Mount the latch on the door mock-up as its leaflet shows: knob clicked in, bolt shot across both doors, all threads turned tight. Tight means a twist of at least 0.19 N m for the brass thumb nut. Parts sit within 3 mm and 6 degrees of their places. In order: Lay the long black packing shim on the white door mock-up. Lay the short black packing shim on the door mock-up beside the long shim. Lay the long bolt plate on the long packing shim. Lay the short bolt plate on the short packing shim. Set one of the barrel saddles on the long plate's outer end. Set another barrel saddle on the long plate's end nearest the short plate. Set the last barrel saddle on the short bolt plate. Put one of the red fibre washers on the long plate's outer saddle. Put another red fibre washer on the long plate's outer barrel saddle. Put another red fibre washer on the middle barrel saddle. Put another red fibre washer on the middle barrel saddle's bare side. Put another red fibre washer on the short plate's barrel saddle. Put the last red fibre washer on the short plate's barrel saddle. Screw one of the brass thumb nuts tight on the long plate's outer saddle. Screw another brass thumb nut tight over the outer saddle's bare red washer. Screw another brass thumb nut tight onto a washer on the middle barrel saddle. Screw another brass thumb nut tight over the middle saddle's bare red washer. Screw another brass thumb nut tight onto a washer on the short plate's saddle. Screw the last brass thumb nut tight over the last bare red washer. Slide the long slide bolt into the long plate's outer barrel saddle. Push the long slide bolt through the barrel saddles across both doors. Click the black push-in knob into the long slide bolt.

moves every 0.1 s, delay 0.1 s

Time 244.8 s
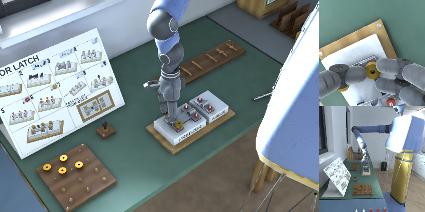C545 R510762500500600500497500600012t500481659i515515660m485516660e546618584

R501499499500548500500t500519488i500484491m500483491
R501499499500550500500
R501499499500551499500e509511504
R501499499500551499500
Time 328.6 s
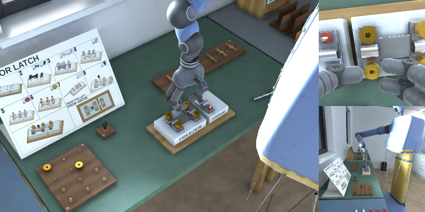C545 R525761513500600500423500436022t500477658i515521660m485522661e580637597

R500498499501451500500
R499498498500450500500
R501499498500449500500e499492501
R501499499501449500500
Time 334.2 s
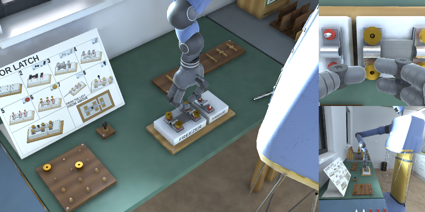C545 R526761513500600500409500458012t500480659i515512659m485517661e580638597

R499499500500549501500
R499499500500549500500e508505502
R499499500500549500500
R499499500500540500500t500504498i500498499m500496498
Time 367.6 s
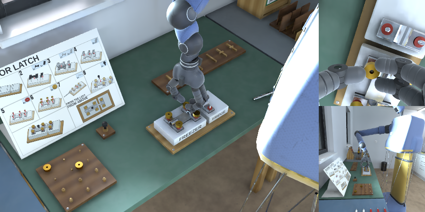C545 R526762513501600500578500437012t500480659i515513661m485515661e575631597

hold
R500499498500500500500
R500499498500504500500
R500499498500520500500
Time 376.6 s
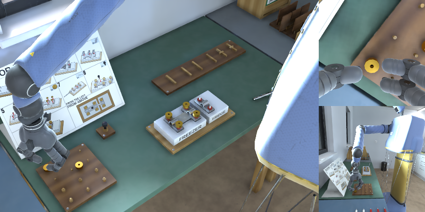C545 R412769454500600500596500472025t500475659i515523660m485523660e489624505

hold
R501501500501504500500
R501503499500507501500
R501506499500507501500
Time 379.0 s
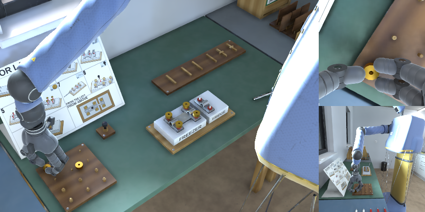C545 R412773454500600500593500463011t500479659i515512660m485515661e489629504

hold
hold
R501491499
R501482500
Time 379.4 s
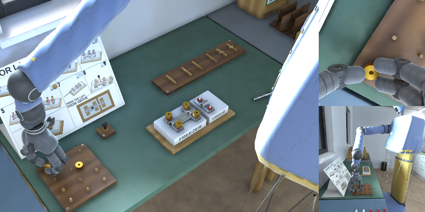C545 R412773454500600500593500463011t500479659i515512660m485515661e489628504

R505470502500498500500
R513463505500494500500
R526463511500489500500
R538469515500484500500t500505497m500494497
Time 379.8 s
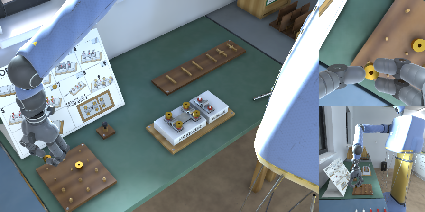C545 R417759456499600500596501471011t500479659i515511660m485515661e491616514

R546478519500480499500e513468537
R550485521500477499500t500506497i500497499
R551492521500476499500
R552497522500476499500
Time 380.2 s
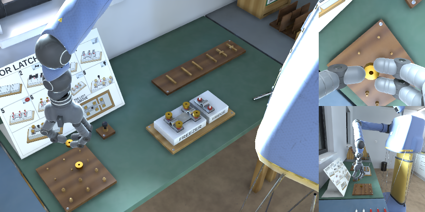C545 R437752465498600500600502502011t500480659i515511660m485515661e497603530

R551498521500477499500
R552499522500477499500e520493533
R552500521500477499500e524501538
R552500522500477499500e527508540
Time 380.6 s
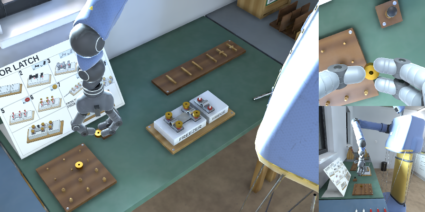C545 R459752474499600500594501535011t500480659i515511660m485515661e506599545

R551498522501476499500e529510540
R550500521501477499500
R550500521500477499500e528506533
R550498521500477499500e533509537
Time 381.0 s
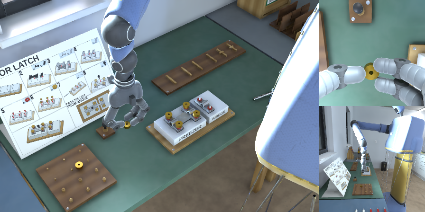C545 R480752484499600500576501565011t500480659i515511660m485515661e518601561

R551500521501477499500
R552501521501477499500e535509533
R550499521500477499500
R550499521500477499500e547518539
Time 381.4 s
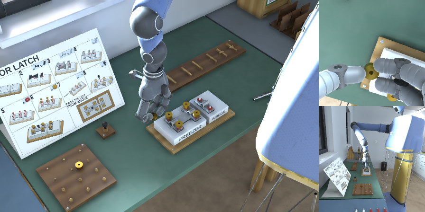C545 R502752493500600500550500587011t500480659i515511660m485515661e533604575

R550499521501477500500e552524539
R551500521501477500500e549515534
R551500521501477500500e543501527
R550500520500477499500e546500525
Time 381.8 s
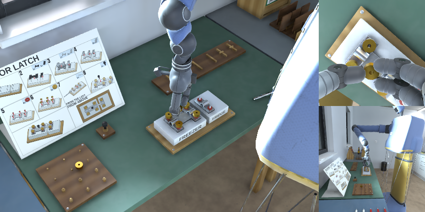C545 R523752503499600500518500598011t500480659i515511660m485515661e553609589

R547502519500477499500e560518529
R544504518500477499500e570532529
R538507516501479500500e559527521
R529508513501482500500e542515513
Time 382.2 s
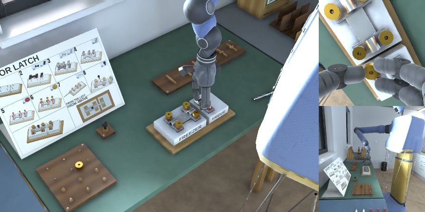C545 R542754511499600500485500599011t500480659i515511660m485515661e577618600

R517508506501487500500e524508507
R508508501501492499500e511505504
R503505499t500505497i500499499e505503502
Rt500504498e505502502
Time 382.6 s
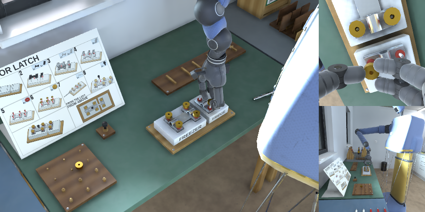C545 R546758513500600500472500596011t500480659i515511660m485515661e582621601

hold
hold
R500499499
hold
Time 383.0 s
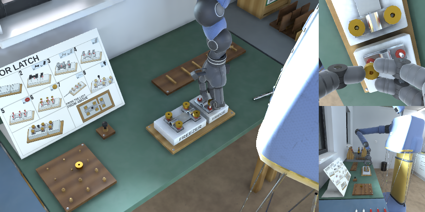C545 R547758513500600501472499596011t500479659i515511660m485515661e582621601

R499499498
R498499498
R499499498i500499500
hold
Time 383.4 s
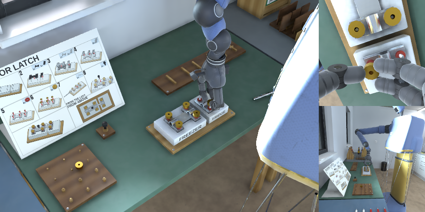C545 R546758513500600501472499596011t500479659i515511660m485515661e582621601

Rt500505497
Rm500494496
hold
R500499499499500500500m500493496
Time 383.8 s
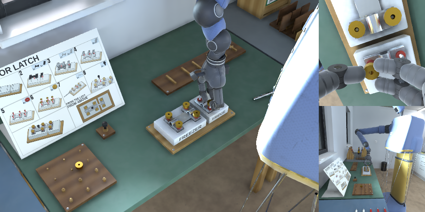C545 R546758513500600501472499596011t500480659i515511660m485515660e582622601

R500500499
R501501499
R501502499
R500503499t500506497
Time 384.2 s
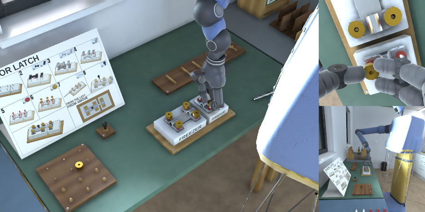C545 R546759513500600500472500596011t500479659i515511660m485515660e583622601

R500503498i500498499
R500503498
R501502498
Rt500504498i500499499m500495497
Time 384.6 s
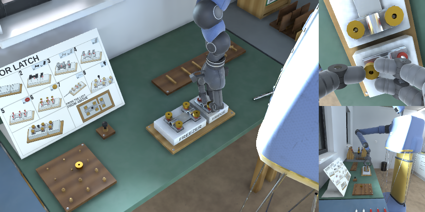C545 R546761513500600500472500596011t500480659i515512660m485515660e583623601

hold
Ri500498499m500494497
Rt500505498
R501500499500504500500i500497499m500493497
R501500498500511500500e503500500
R502500498501524500500
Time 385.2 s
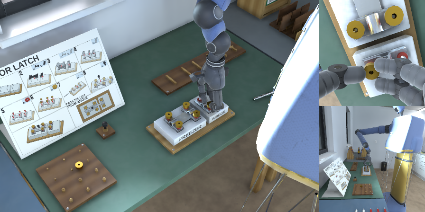C545 R546761513500600499476501597011t500480659i515512660m485515660e583623601

R502500498500537500500t500505497
R502500497500546500500e508505502
R502500497500549500500
R501500497500549500500
